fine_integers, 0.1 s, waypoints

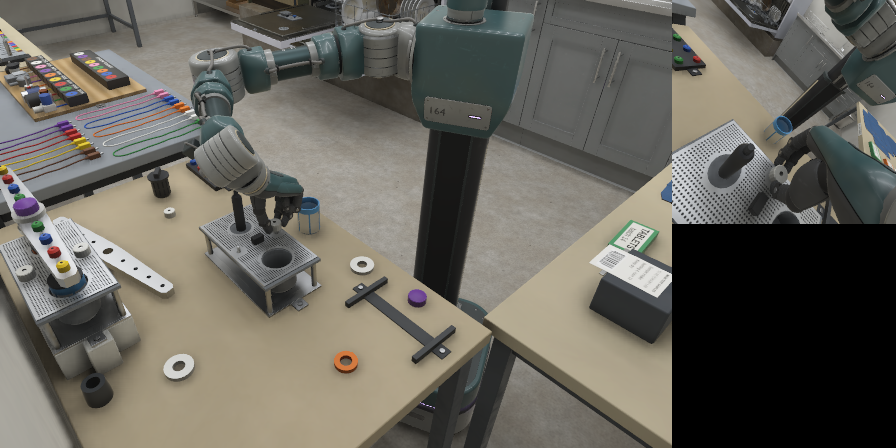R 426 -235 899, -1 0 -100, -98 19 1, 17, tips 15 28 125, 24 61 125, 6 59 126, -10 43 56, -22 42 51. Base. Camera 1062 175 1458, -73 -33 -60, -40 91 -1
42619,-23492,89862,19927,-24178,-107,1703,1518,2790,12457,2369,6072,12509,601,5914,12553,-1040,4299,5573,-2193,4150,5103,0,0,0

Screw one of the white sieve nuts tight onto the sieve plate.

42538,-23309,89062,19715,-24350,-126,272,1422,4008,12157,2297,5608,12396,605,5327,12314,-1063,4333,5550,-2121,4067,5160,8,-53,-7
